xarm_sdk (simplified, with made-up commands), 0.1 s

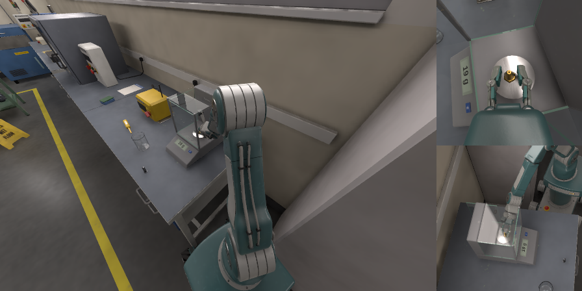R 601 -161 126, 82 1 -57, 2 -100 1, 26. Camera 8 109 664, 57 -39 -72, -56 -83 0
arm.set_servo_cartesian([601.2, -161.4, 126.0, 179.1, -55.3, 1.9])
arm.set_gripper_position(319)

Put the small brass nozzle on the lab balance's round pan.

arm.set_servo_cartesian([601.1, -161.5, 126.0, 179.1, -55.4, 1.9])
arm.set_gripper_position(423)
